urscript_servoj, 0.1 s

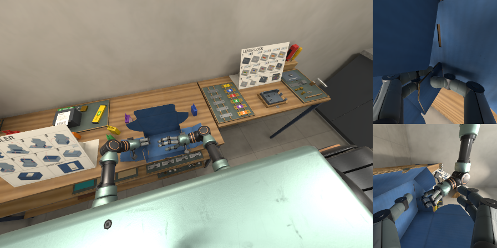R joints -3 -6 80 73 -86 -103, 389 37 111, 2 98 -19, 0 19 98, 89, tips 0 -54 145, 12 53 147, -12 53 147. L joints -1 6 86 45 -68 -105, 482 145 23, 31 -58 -75, 19 82 -54, 0, tips 0 2 116, 12 -10 131, -12 -11 129. Torso joints 825. Base. Camera 116 -17 771, 50 -13 -86, -26 -97 0
servoj([-0.0510, -0.1088, 1.3978, 1.2827, -1.4923, -1.7891]) # right
rq_move(74) # right
set_thumb([0.000, -0.054, 0.145]) # right
set_index([0.012, 0.053, 0.147]) # right
set_middle([-0.012, 0.053, 0.147]) # right
servoj([-0.0109, 0.1132, 1.5011, 0.7854, -1.1955, -1.8344]) # left
rq_move(255) # left
set_thumb([0.000, 0.002, 0.116]) # left
set_index([0.012, -0.010, 0.131]) # left
set_middle([-0.012, -0.011, 0.129]) # left
set_torso([0.825])
set_base([0.000, 0.000, 0.0000])

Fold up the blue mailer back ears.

servoj([0.0154, -0.0980, 1.3031, 1.3059, -1.4829, -1.8128]) # right
rq_move(59) # right
set_thumb([0.000, -0.057, 0.145]) # right
set_index([0.012, 0.056, 0.147]) # right
set_middle([-0.012, 0.057, 0.147]) # right
servoj([-0.0041, 0.1063, 1.4879, 0.7682, -1.2054, -1.8333]) # left
set_thumb([0.000, 0.005, 0.131]) # left
set_index([0.012, 0.010, 0.107]) # left
set_middle([-0.012, 0.008, 0.114]) # left
set_base([0.000, 0.000, -0.0001])
